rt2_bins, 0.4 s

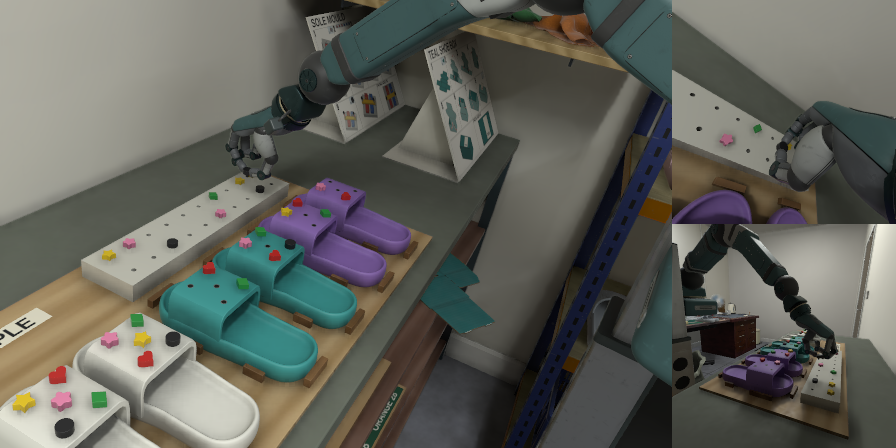R 8 -715 87, 0 -3 -100, -10 -99 3, 4, tips 17 33 106, 18 59 108, 6 44 65. Base. Camera 680 -155 518, -76 -42 -50, -56 81 16

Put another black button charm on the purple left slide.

0 136 194 135 129 129 131 252 128 128 128 128 128 128 128 129 128 128 128 128
